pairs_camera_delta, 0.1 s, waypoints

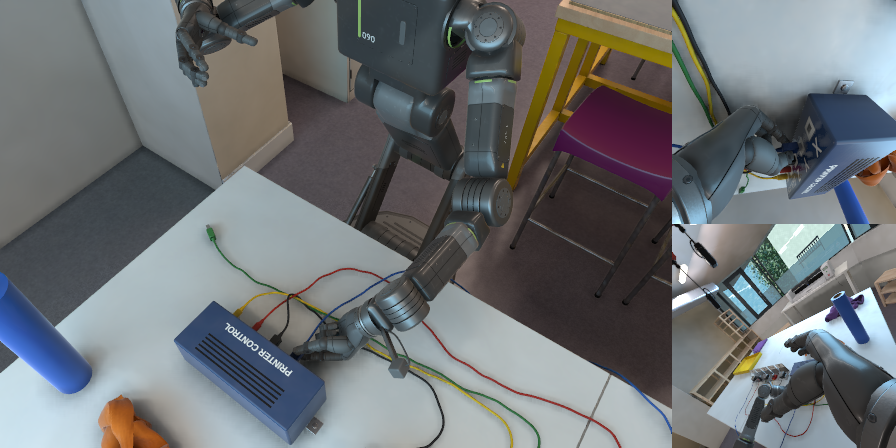R -186 -291 907, 78 57 -24, -60 58 -55, 96, tips 15 -12 123, 21 106 124, 4 106 125, -13 107 122, -28 104 102. L -63 237 975, -98 19 5, -14 -53 -84, 0, tips 14 -37 124, 16 -59 126, 7 -45 63, -10 -43 56, -22 -41 51. Base. Camera 953, -3 -62 -78

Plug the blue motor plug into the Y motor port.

R: position x=+0 y=+0 z=+0 rotation rx=+0.0 ry=-0.1 rz=+0.0 | L: position x=-4 y=+0 z=-6 rotation rx=-0.3 ry=-0.3 rz=+0.1 grip=+1 thumb thumb_x=+4 thumb_y=-28 thumb_z=-13 index index_x=+6 index_y=+32 index_z=-15 middle middle_x=+0 middle_y=+0 middle_z=+1 ring ring_x=+0 ring_y=+0 ring_z=+1 little little_x=+1 little_y=+0 little_z=+0 | base forward=+0 left=+0 turn_left=+0.0
